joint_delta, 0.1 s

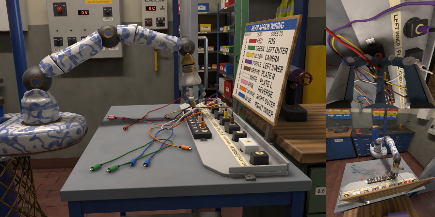R joints -15 55 -20 53 17 67 42, 700 72 912, 12 0 -99, 73 -68 9, 3, tips 0 -11 133, 7 4 132, -9 5 133. Torso joints 493. Base. Camera 520 -1242 1203, 3 97 -22, 100 -4 -3

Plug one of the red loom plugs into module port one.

R500500500500500499500522t500490501i512507501m491506500 B500500500
